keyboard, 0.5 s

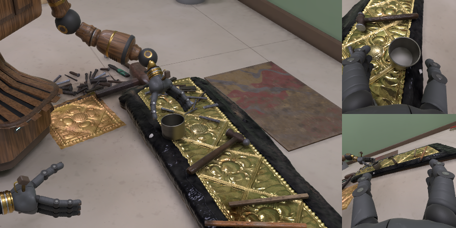R -287 885 1003, 88 8 47, 43 25 -86, 126, tips 0 -75 145, 23 74 147, 0 74 147, -23 74 147. L 0 989 1556, 39 62 -68, -87 0 -49, 124, tips 0 72 145, 23 -70 147, 0 -70 147, -23 -70 147. Camera 1136, 0 54 84, 100 0 0

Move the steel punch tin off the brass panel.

L> d8 f29 s38 e1 x10 thumb 0 -3 0 index 0 4 0 middle 0 4 0 ring 0 4 0
